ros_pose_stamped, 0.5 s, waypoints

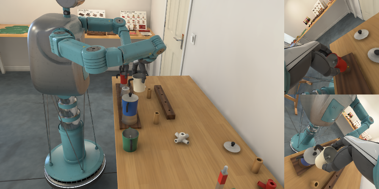R 433 -306 1082, 0 0 -100, -43 90 0, 64, tips 15 10 124, 21 92 127, 4 85 125. L 389 131 908, 0 0 -100, 29 -96 0, 49, tips 15 -15 124, 21 -79 125, 3 -79 125. Base. Camera 281 -1303 1532, 15 87 -48, 99 -14 5
right_pose: {position: {x: 0.4325, y: -0.3065, z: 1.0825}, orientation: {x: -0.218, y: 0.976, z: -0.001, w: 0.001}}
right_gripper: {position: 0.0640}
right_thumb: {thumb_x: 0.0154, thumb_y: 0.0098, thumb_z: 0.1243}
right_index: {index_x: 0.0208, index_y: 0.0924, index_z: 0.1275}
right_middle: {middle_x: 0.0041, middle_y: 0.0853, middle_z: 0.1254}
left_pose: {position: {x: 0.3889, y: 0.1310, z: 0.9077}, orientation: {x: 0.989, y: 0.147, z: -0.003, w: 0.000}}
left_gripper: {position: 0.0485}
left_thumb: {thumb_x: 0.0147, thumb_y: -0.0153, thumb_z: 0.1239}
left_index: {index_x: 0.0213, index_y: -0.0791, index_z: 0.1252}
left_middle: {middle_x: 0.0034, middle_y: -0.0786, middle_z: 0.1246}
base: {forward: 0.0000, left: 0.0000, turn_left: 0.000}

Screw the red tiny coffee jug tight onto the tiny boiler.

right_pose: {position: {x: 0.4323, y: -0.3068, z: 1.0826}, orientation: {x: -0.217, y: 0.976, z: 0.002, w: -0.003}}
right_gripper: {position: 0.0500}
right_thumb: {thumb_x: 0.0145, thumb_y: 0.0174, thumb_z: 0.1242}
right_index: {index_x: 0.0209, index_y: 0.0930, index_z: 0.1275}
right_middle: {middle_x: 0.0043, middle_y: 0.0773, middle_z: 0.1240}
left_pose: {position: {x: 0.3869, y: 0.1312, z: 0.9097}, orientation: {x: 0.989, y: 0.146, z: -0.004, w: 0.001}}
left_gripper: {position: 0.0538}
left_thumb: {thumb_x: 0.0149, thumb_y: -0.0123, thumb_z: 0.1239}
left_index: {index_x: 0.0216, index_y: -0.0822, index_z: 0.1252}
left_middle: {middle_x: 0.0036, middle_y: -0.0815, middle_z: 0.1246}
base: {forward: 0.0001, left: -0.0005, turn_left: 0.000}
